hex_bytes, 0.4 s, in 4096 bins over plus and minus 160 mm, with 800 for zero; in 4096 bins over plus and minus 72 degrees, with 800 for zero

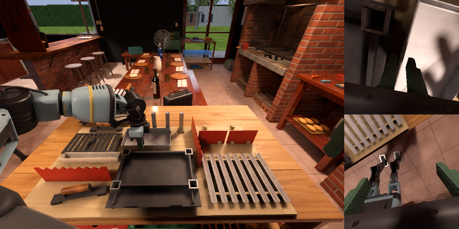R 338 191 154, 0 100 0, 96 0 -29, 110. L -137 467 447, 0 100 -1, -2 1 100, 17. Base. Head 17 34. Camera 525, 0 57 82, 100 0 0

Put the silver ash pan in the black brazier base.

80080080080080080000080080286B800800800D8E800800800800800
